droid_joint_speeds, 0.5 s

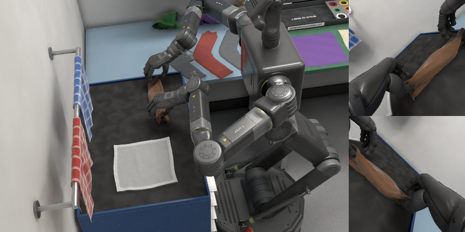R joints 81 66 -83 138 35 -65 69, 437 -179 999, 30 8 -95, 92 24 31, 23, tips 15 28 124, 21 66 125, 4 65 125, -12 66 122, -28 68 109. L joints 80 31 -82 129 28 -88 79, 441 19 998, 30 -8 -95, -92 25 -31, 23, tips 15 -28 124, 21 -66 125, 4 -66 125, -13 -65 122, -27 -68 109. Torso joints 295. Base. Camera 474 1300 2286, -5 -70 -72, -99 13 -6

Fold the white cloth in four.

[0.06, -0.03, 0.02, -0.05, 0.18, -0.05, -0.08, 0.76, 0.000, 0.000, 0.000, 0.000, 0.000, 0.000, 0.000, 0.000, 0.000, 0.000, 0.000, 0.000, 0.000, 0.000, 0.000, 0.03, -0.02, 0.05, -0.05, 0.15, -0.02, -0.05, 0.77, 0.000, -0.003, 0.001, 0.000, 0.000, 0.000, 0.000, 0.000, 0.000, 0.000, 0.000, 0.000, 0.000, 0.000, 0.000, 0.000, 0.000, 0.000, 0.000]
